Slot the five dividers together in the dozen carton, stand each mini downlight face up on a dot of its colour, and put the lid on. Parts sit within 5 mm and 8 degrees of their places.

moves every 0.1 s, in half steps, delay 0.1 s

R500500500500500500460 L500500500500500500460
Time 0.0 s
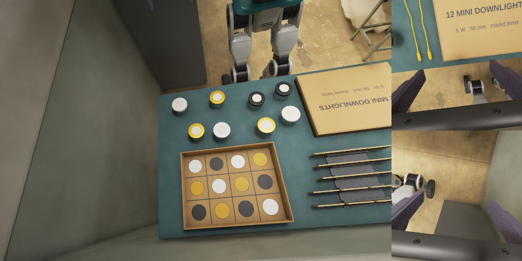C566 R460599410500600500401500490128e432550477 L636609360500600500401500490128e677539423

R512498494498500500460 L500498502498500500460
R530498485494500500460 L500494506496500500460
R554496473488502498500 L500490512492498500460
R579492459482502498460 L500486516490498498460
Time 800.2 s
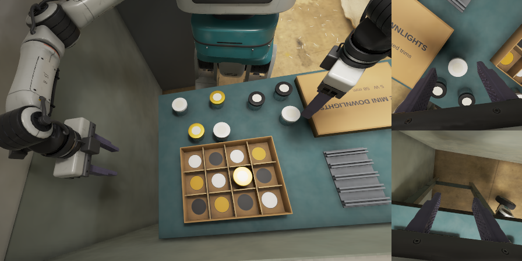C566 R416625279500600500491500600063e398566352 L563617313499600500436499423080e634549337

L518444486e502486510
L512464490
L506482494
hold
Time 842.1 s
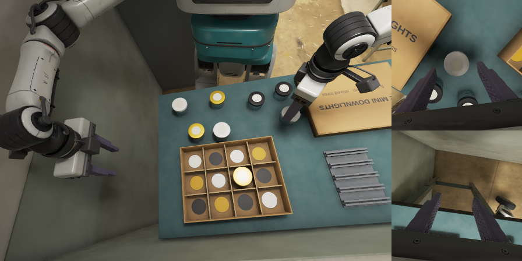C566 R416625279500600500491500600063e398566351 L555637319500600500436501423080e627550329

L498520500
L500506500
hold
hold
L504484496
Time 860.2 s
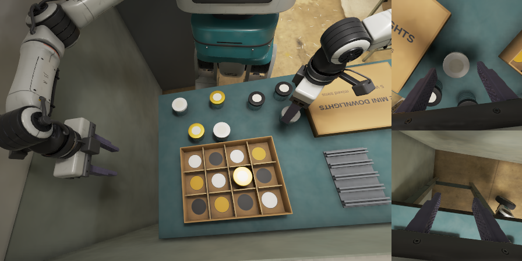C566 R416625279500600500491500600063e398566352 L556637319500600500436500423080e628550329

L530414475
L532406473e523482538
L530412475
L526424480
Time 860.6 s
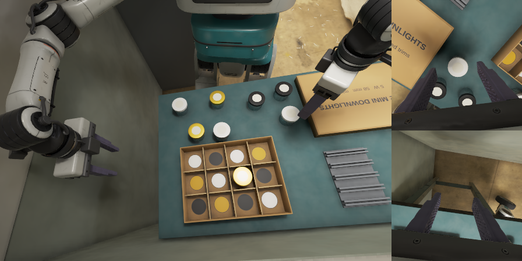C566 R416625279500600500491500600063e398566352 L562619314500600500436500423080e634548337

L520446484
L512464490
L506482496
hold
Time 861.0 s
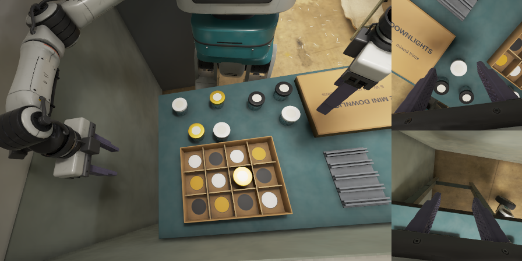C566 R416625279500600500491500600063e398566352 L566607311500600500436500423080e635546340

hold
hold
L494516504
L486532510
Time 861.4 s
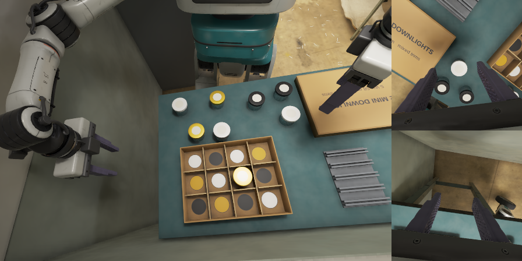C566 R416625279500600500491500600063e398566352 L566606310500600500436500423080e635546340

L478552518
L470570525e488502480
L466586529e482502472
L464592529e477506464
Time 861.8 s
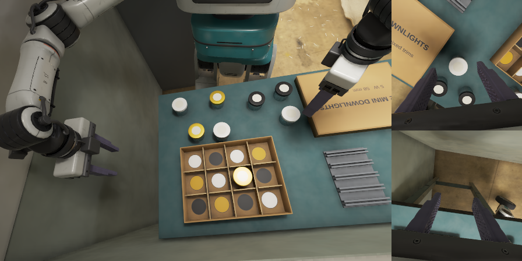C566 R416625279500600500491500600063e398566351 L561619315501600500436500423080e633547337

L470586525
L478574518
L488556510
L494538504
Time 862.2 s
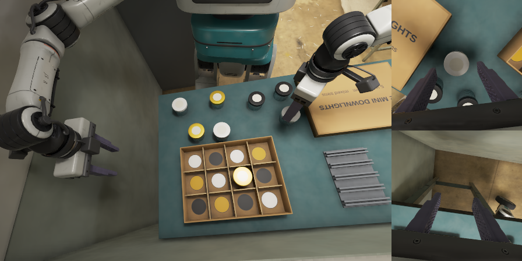C566 R416625279500600500491500600063e398566351 L555637320501600500436501423080e627549329

L498520502
hold
hold
hold
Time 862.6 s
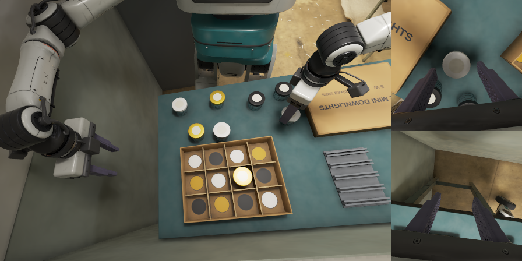C566 R416625279500600500491500600063e398566351 L555641320500600500436500423080e626551327

L504484494
L510466490
L518448486
L524430480e525484536
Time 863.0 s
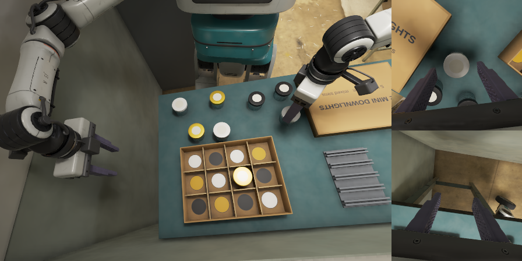C566 R416625279500600500491500600063e398566352 L556636318500600500436500423080e628550329

L530414475e527484540
L532406473e525486538
L530412475e516488528
L526424480e510488520
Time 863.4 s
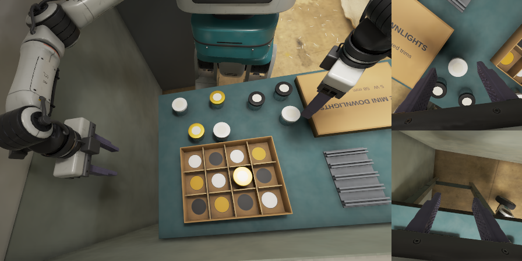C566 R416625279500600500491500600063e398566352 L563617313499600500436499423080e633548337

L518446486
L512464490
L506482494
hold
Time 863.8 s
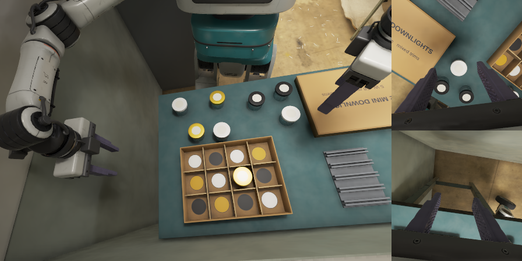C566 R416625279500600500491500600063e398566352 L566606310500600500436500423080e635546340

hold
hold
hold
L494514506
L486532512
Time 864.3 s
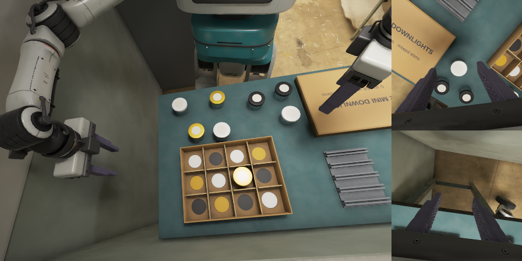C566 R416625279500600500491500600063e398566352 L566606310500600500436500423080e635546340

L478554518
L470570523
L466584527e484504472
L466592529e477504466
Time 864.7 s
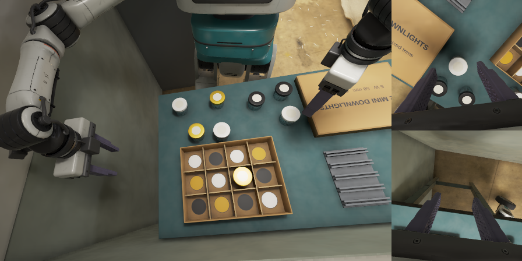C566 R416625279500600500491500600063e398566351 L561619315501600500436500423080e633547337

L472586524e475510464
L478574518e481516468
L488556510e486514478
L494538506
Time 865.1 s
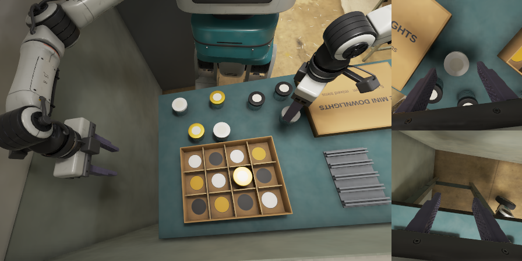C566 R416625279500600500491500600063e398566351 L555637319501600500436501423080e627549329

L498520502
hold
hold
hold
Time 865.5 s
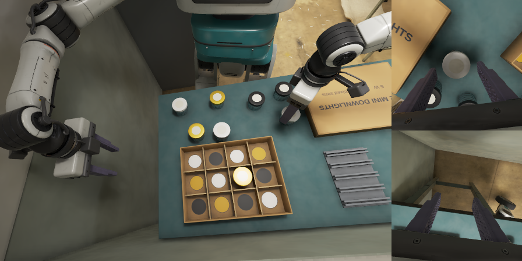C566 R416625279500600500491500600063e398566351 L555641320500600500436500423080e626550327

L504484496
L510466490
L518446484
L524430480
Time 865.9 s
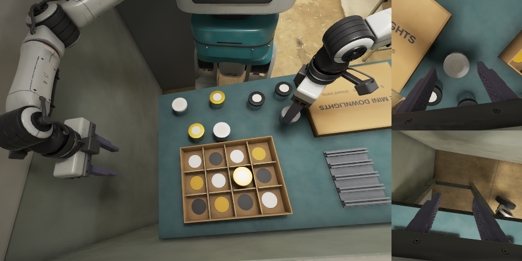C566 R416625279500600500491500600063e398566351 L556636318500600500436500423080e627550329

L530414475
L532406473e523486536
L530412477e517484530
L526426480e508486520
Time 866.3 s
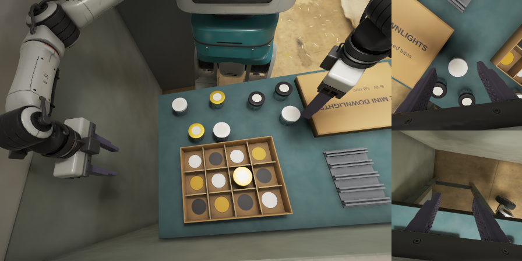C566 R416625279500600500491500600063e398566352 L563617313499600500436499423080e634548337

L518444484
L512464490
L506482496
hold
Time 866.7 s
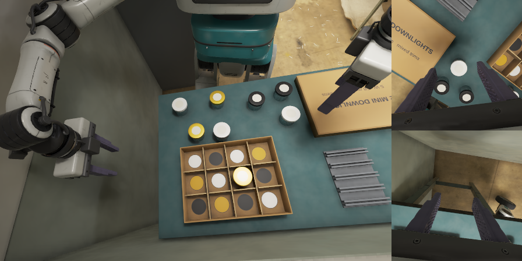C566 R416625279500600500491500600063e398566352 L566606310500600500436500423080e635546341

hold
hold
L494516504
L486534510
L478554518
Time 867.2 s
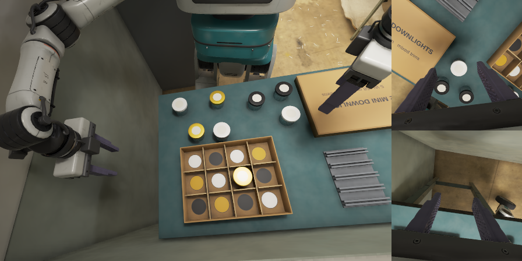C566 R416625279500600500491500600063e398566351 L566607311500600500436500423080e635546340

L470570525
L466584529e484504472
L466592529e477504466
L472586524e475510464
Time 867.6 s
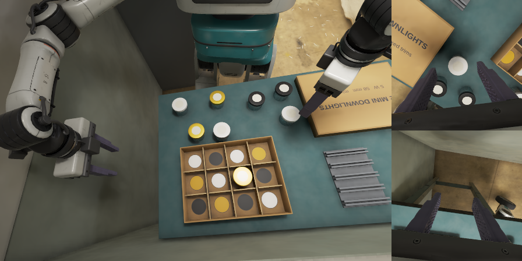C566 R416625279500600500491500600063e398566351 L560622316501600500436500423080e632547335

L478574518e481514468
L488556510
L494538504
L498520500
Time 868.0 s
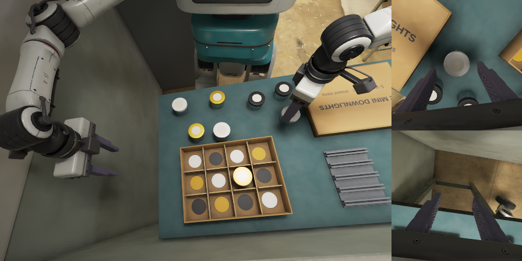C566 R416625279500600500491500600063e398566351 L555638320501600500436501423080e626549328

hold
hold
hold
L504484496
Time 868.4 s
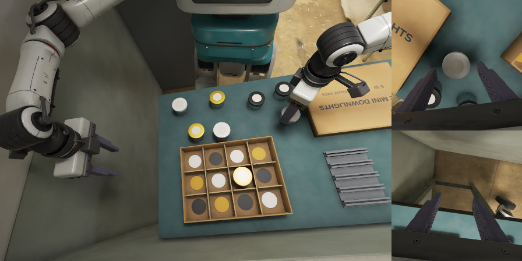C566 R416625279500600500491500600063e398566351 L555641320500600500436500423080e626550327

L510466492
L518446486
L524430480
L530414475
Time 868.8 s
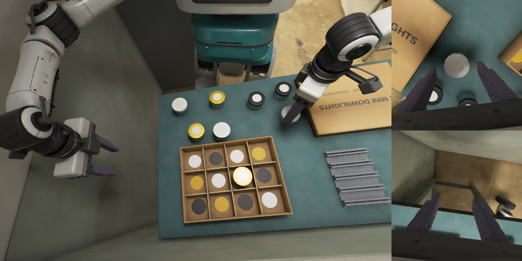C566 R416625279500600500491500600063e398566352 L557634318500600500436500423080e629549331

L532406473
L530412475
L526426480500500500500
L518444484
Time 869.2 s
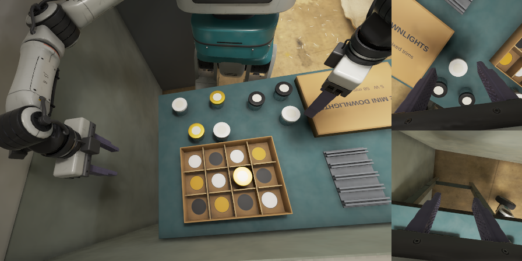C566 R416625279500600500491500600063e398566352 L564615313500600500436500423080e634548339

L512464490
L506482496
hold
L500500498
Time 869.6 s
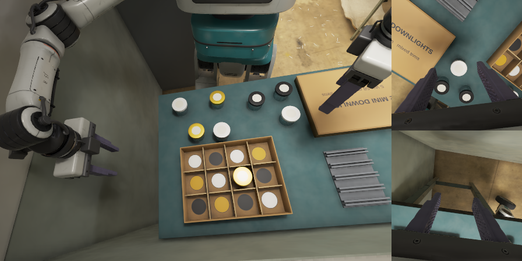C566 R416625279500600500491500600063e398566352 L566606310499600500436499423080e635547340

hold
L500504500
L494516506
L486532512e496496496
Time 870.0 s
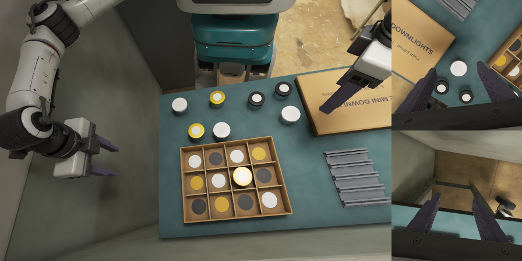C566 R416625279500600500491500600063e398566352 L566606310500600500436500423080e635547340

L476552518
L470568525
L466584529
L466592529
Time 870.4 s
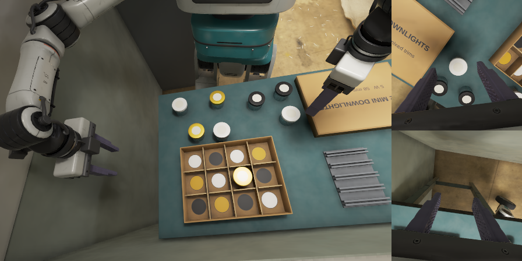C566 R416625279500600500491500600063e398566352 L562617314500600500436500423080e633547337

L470586525e471510462
L478574518e475508468
L488556510
L494540504
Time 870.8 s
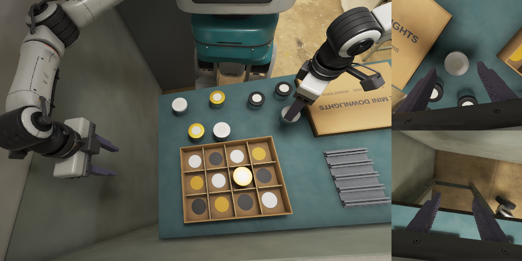C566 R416625279500600500491500600063e398566351 L556635319500600500436500423080e628549329

L498520500
hold
hold
hold
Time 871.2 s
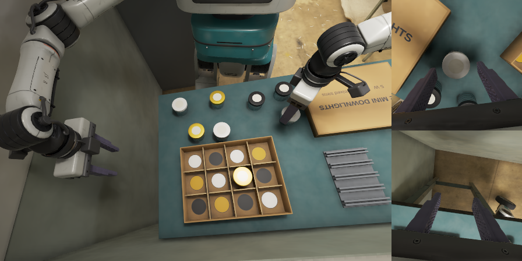C566 R416625279500600500491500600063e398566351 L555641320500600500436500423080e626551327

hold
L506484496
L512468492
L518448486
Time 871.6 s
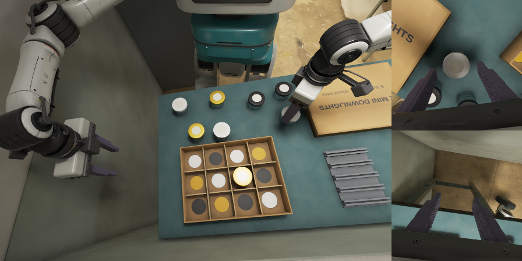C566 R416625279500600500491500600063e398566352 L556638319499600500436499423080e627551328

L522430480
L528414476
L532406473e517482534
L530412477
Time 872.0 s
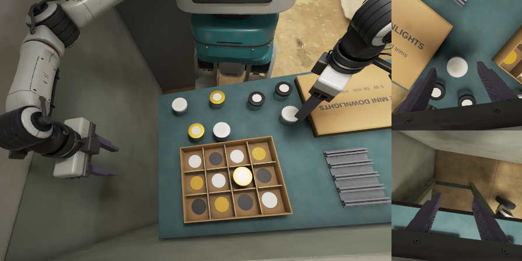C566 R416625279500600500491500600063e398566352 L561622314499600500436499423080e633549335

L526424480
L520444484
L512464490
L506482496
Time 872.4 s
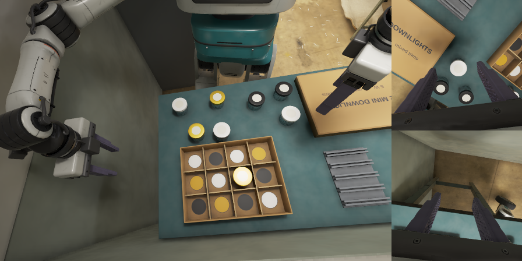C566 R416625279500600500491500600063e398566352 L566607311499600500436499423080e635547340

hold
hold
hold
hold
L494516504
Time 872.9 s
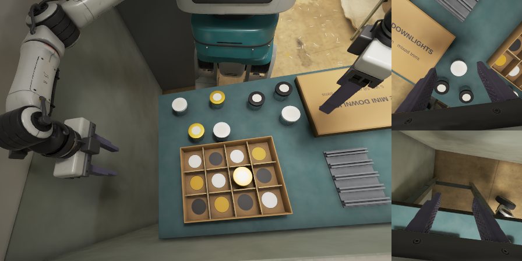C566 R416625279500600500491500600063e398566352 L566606310500600500436500423080e635547340

L486534510
L478554518
L470570525e486500480
L464584529500500500500e479498470
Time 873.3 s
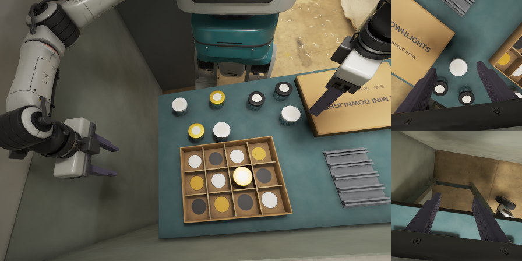C566 R416625279500600500491500600063e398566351 L563615313500600500436500423080e634548339

L465592531e473504462
L472586524
L480574518
L488556510
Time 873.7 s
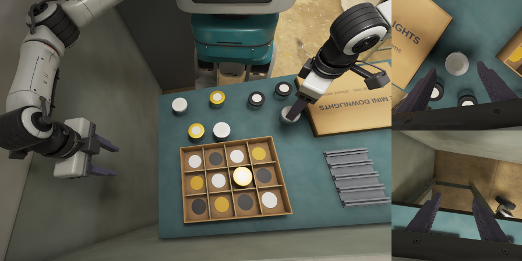C566 R416625279500600500491500600063e398566352 L556634319500600500436500423080e629548331

L494538504
L498520502
L500506500
hold
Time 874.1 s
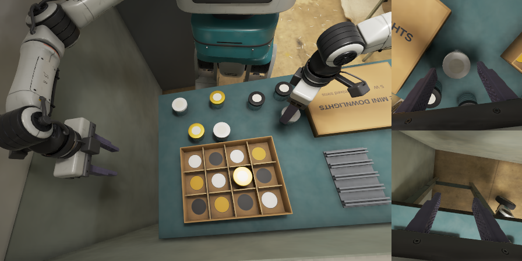C566 R416625279500600500491500600063e398566352 L555641320500600500436500423080e626551327

hold
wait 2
L504484496
L510468492
L518448486
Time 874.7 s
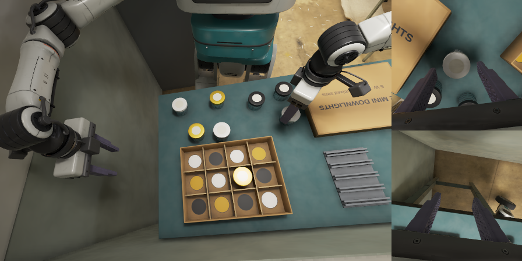C566 R416625279500600500491500600063e398566352 L555639319500600500436500423080e627551328

L524430480
L530414475e523484538
L532406475e519480536
L530412477
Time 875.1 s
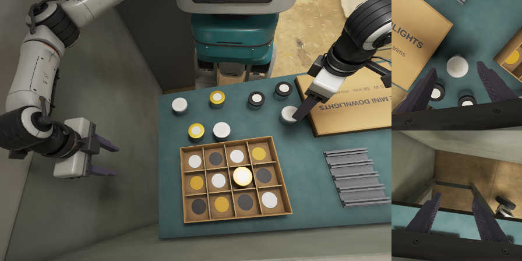C566 R416625279500600500491500600063e398566352 L560625315500600500436500423080e632549335

L526424480
L518444484
L512464490
L506484494
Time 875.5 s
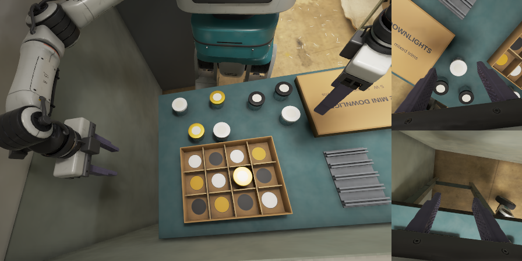C566 R416625279500600500491500600063e398566352 L566608311499600500436499423080e635547340

hold
L500500500
hold
L498502500
L494516504
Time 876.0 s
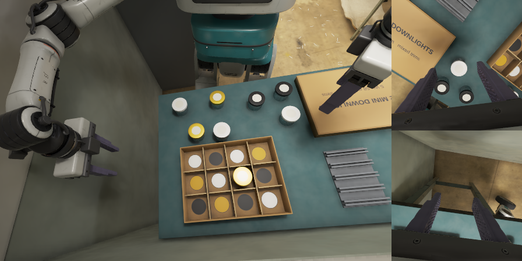C566 R416625279500600500491500600063e398566352 L566606310500600500436500423080e635546340

L488532512
L478552518
L470570525e486500480
L466586529e480500472
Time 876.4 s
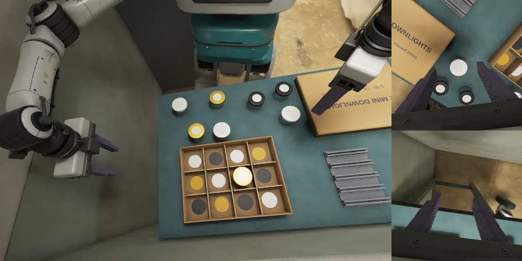C566 R416625279500600500491500600063e398566352 L564612312500600500436500423080e634547338

L464592529500500500500
L470586525
L480574518
L488556510
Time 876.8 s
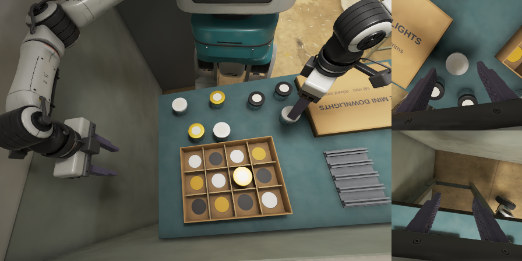C566 R416625279500600500491500600063e398566352 L557632318501600500436501423080e628548330

L494538506
L498518502
L500506500
hold
